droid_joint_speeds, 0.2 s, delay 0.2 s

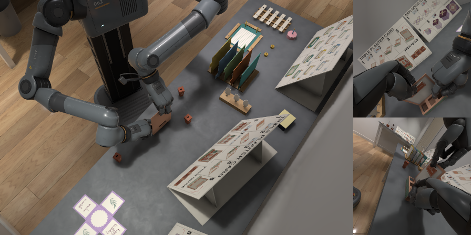R joints 31 48 -30 99 96 -73 -53, 535 -132 28, -5 17 -98, 5 98 17, 0, tips 35 77 95, 29 109 121, 6 40 64, -13 38 60. L joints 90 37 -77 97 -123 85 -90, 534 -48 141, 2 2 -100, -99 -16 -2, 0, tips 17 -41 123, 24 -55 124, 6 -54 124, -14 -43 56. Torso joints 656. Camera 1075 -305 1195, -40 24 -88, 52 85 0

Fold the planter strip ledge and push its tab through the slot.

[0.04, -0.03, -0.01, -0.06, 0.00, -0.01, -0.02, 1.00, 0.000, 0.000, 0.000, 0.000, 0.000, 0.000, 0.000, 0.000, 0.000, 0.000, 0.000, 0.000, 0.00, 0.00, 0.00, 0.00, 0.00, 0.00, 0.00, 1.00, 0.000, 0.000, 0.000, 0.000, 0.000, 0.000, 0.000, 0.000, 0.000, 0.000, 0.000, 0.000, 0.000]
